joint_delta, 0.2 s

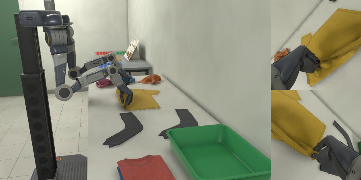R joints 65 15 -80 101 6 -77 19, 447 -178 842, -16 0 -99, 99 -1 -16, 0, tips 15 36 125, 22 51 126, 6 52 125, -12 47 122, -28 49 109. L joints -14 13 1 96 -2 -81 3, 475 110 866, -15 3 -99, -97 16 16, 0, tips 14 -39 124, 22 -50 125, 2 -47 124, -12 -47 122, -28 -84 110. Torso joints 648. Base. Camera 276 -1543 1377, 16 94 -31, 98 -18 -1

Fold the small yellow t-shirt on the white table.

R470523519489521494514499t506544474i496475487m499487493r500501500 L509517503457519522465500t507460477i496525486m503509495r500499500 B500500500
